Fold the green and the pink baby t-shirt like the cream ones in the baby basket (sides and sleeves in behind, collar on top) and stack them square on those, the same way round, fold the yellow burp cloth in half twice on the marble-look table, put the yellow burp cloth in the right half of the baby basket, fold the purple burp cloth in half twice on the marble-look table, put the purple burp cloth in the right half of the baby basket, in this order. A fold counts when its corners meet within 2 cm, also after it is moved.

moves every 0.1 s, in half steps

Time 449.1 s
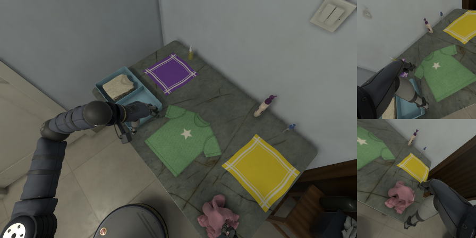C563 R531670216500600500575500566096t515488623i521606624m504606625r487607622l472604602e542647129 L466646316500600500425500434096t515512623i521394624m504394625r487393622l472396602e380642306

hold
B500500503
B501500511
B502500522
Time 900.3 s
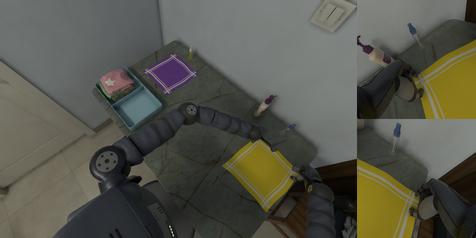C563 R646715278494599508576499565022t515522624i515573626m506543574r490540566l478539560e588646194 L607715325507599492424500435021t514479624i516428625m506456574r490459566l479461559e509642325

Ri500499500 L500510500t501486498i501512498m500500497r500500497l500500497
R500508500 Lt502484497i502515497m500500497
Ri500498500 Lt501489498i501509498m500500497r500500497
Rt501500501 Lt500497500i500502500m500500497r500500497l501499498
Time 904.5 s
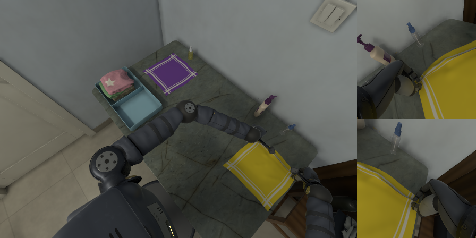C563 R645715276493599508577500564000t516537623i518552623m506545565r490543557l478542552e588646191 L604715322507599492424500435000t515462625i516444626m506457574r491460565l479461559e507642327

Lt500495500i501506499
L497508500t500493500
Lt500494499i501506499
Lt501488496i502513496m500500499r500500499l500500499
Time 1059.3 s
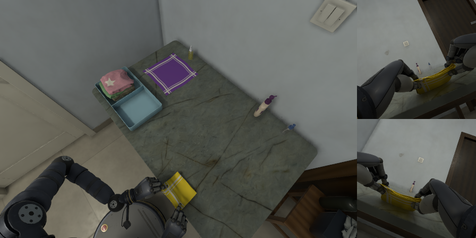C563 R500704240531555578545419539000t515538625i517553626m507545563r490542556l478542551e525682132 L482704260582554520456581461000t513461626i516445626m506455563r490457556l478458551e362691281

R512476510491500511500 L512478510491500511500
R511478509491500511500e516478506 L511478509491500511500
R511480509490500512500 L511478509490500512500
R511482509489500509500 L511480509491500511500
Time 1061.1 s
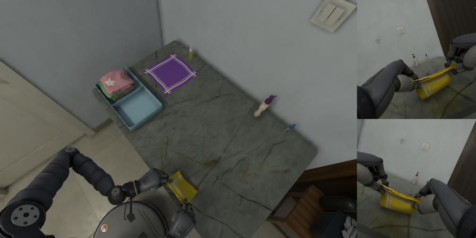C563 R506694245518572567559438551000t515538625i517553626m507545563r490542556l478542551e532672136 L489693266569572509441563449000t513462626i516446626m506455564r490457556l478458551e371684290

R520472514491500514500e521466512 L517472514491500511500
R518468513491500511500 L515468513488500511500
R514466512491500511500 L514466514488500511500
R512466510491498511500 L512466513492500509500t503483495i502515495
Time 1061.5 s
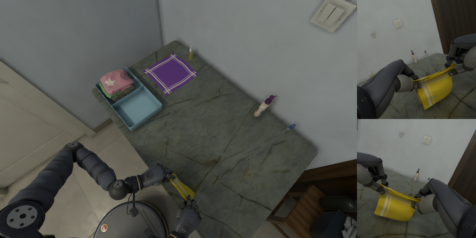C563 R509687248511578562564447556000t515538625i517553626m507545563r490542556l478542551e536665139 L492687269563578503436553444000t513462626i516446626m506455564r490457556l478458551e378680295

R512464510494498508500 L511464509494500508500t503484495i502514495e529474522
R512462510495500506500 L511462509495500506500
R511462509495500506500 L511462509496500507500
R509460508495500506500 L509462508495500506500
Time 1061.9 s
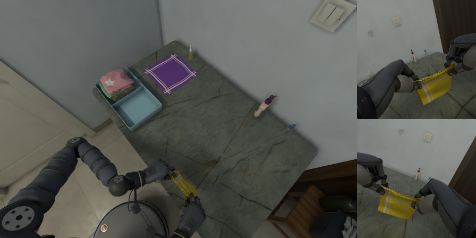C563 R512679250507581558566453558000t515538625i517553626m507545563r490542556l478542551e539659141 L494678270559581499434547442000t513463626i516447626m506455564r490457556l478458551e384675299

R508460506495500506500e511466512 L508460506495500506500i502512496
R505460504496500505500e511468509 L505460507496500505500
R503462503497500503500e508474509 L503460505497500503500
R503462503e505478510 L502462501
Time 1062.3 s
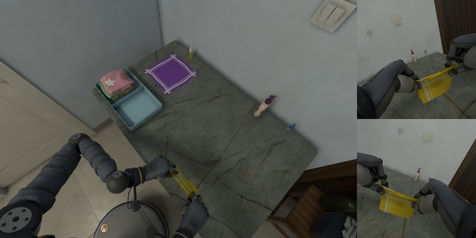C563 R513670251504583556568456559000t515538625i517553626m507545563r490542556l478542551e541652143 L495670272556583497432544441000t513463626i516447626m506455564r490457556l478458551e389670302

R503462503e505474510 L502460501
R502460501499500502500e506474508 L502460501499500502500
R500460500 L502462501
R500464500 L502464501
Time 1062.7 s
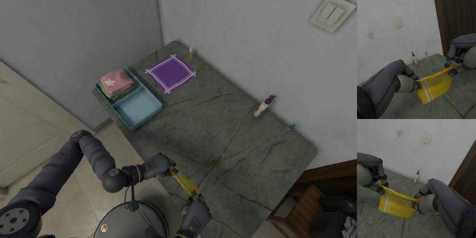C563 R513661251503583556568457560000t515538625i517553626m507545563r490542556l478542551e542647145 L496661272555583497432543441000t513463626i516447626m506455564r490457556l478458551e393666304

R502470501 L502470501
R500478500 L500478500
R500484500 L500484500
R500490500 L500492500
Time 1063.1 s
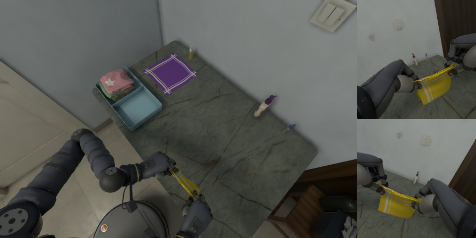C563 R513657251503583556568457560000t515538625i517553626m507545563r490542556l478542551e543644146 L496657272555583497432543441000t513463626i516447626m506455564r490457556l478458551e395664305

hold
hold
hold
hold
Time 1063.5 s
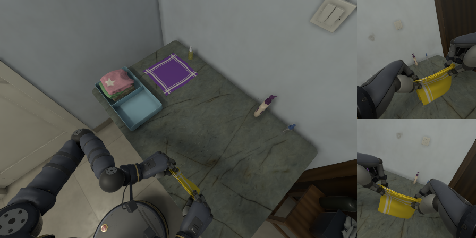C563 R513657251503583556568457560000t515538625i517553626m507545563r490542556l478542551e543644146 L496657272555583497432543441000t513463626i516447626m506455564r490457556l478458551e396664305

hold
B500500503
B500500510
B500500519
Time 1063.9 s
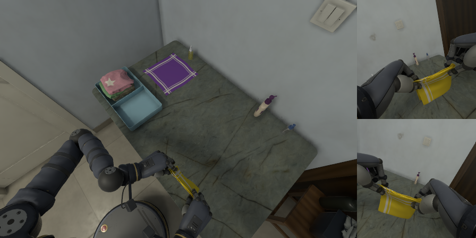C563 R512657253502583556567457561000t515538625i517553626m507545563r490542556l478542551e543644148 L494657273555583498433543439000t513463626i516447626m506455564r490457556l478458551e394664305

B501500526
R499500502 L496498502 B501500533
B501500540
B501500547
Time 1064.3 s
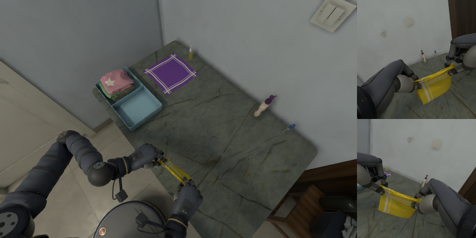C563 R503657264496583556560457568000t515538625i517553626m507545563r490542556l478542551e546644161 L483657282555583504440543432000t513463626i516447626m506455564r490457556l478458551e381663303

R497500500 B501500553
L499500502 B502500558
B502500563
B502500568
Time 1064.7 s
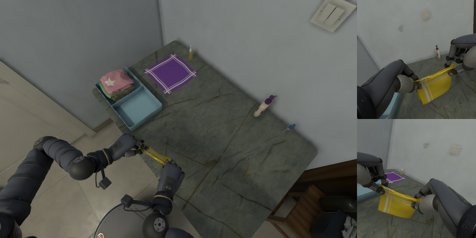C563 R485657281486583554546457578000t515538625i517553626m507545563r490542556l478542551e546644186 L462657294554583514454543422000t513463626i516447626m506455564r490457556l478458551e360663296

B502500572
B502500575
L497500500 B502500578
L498500499500498500500 B502500580
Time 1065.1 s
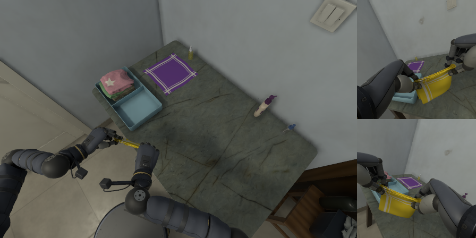C563 R459657296474583549527457586000t515538625i517553626m507545563r490542556l478542551e541644217 L434657304549583526473543414000t513463626i516447626m506455564r490457556l478458551e334663281

B502500581
R500498500 B502500582
B502500582
B502500581
